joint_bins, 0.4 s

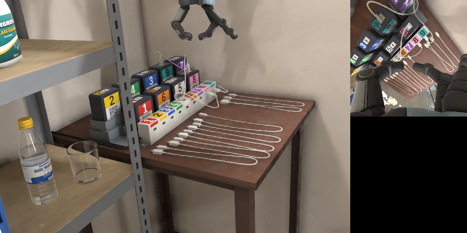R joints 25 52 -4 100 13 22 106, 686 -329 254, 11 -3 -99, -81 -58 -7, 19, tips 0 -23 158, 30 125 157, 0 20 160, -30 125 157. Torso joints 819. Base. Camera 191 822 484, 43 -82 -37, -90 -43 -9

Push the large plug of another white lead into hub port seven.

120 116 132 168 111 76 102 33 128 128 128 128 128 128 128 128 128 128 128 128 128 128 128 128
